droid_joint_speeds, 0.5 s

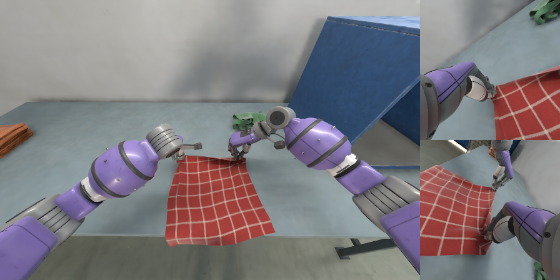R joints 74 37 -48 89 81 -73 -43, 523 -109 860, -1 0 -100, 21 98 0, 0, tips 15 39 125, 21 50 125, 5 49 126, -13 47 122. L joints 65 32 -50 113 17 -94 63, 520 117 860, -1 0 -100, -98 -19 1, 0, tips 15 -46 124, 23 -48 125, 4 -50 127, -13 -47 122. Torso joints 422. Base. Head 0 45. Camera 171 0 1306, 71 0 -71, 0 -100 0

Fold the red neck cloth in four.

[0.19, -0.31, -0.03, -0.73, 0.07, -0.06, -0.52, 1.00, 0.000, 0.000, 0.000, 0.000, 0.000, 0.000, 0.000, 0.000, 0.000, 0.000, 0.000, 0.000, 0.09, -0.19, 0.01, -0.49, -0.10, 0.18, 0.01, 1.00, 0.000, 0.000, 0.000, 0.000, 0.000, 0.000, 0.000, 0.000, 0.000, 0.000, 0.000, 0.000, 0.000, 0.000, 0.000, 0.000, 0.00, 0.00]
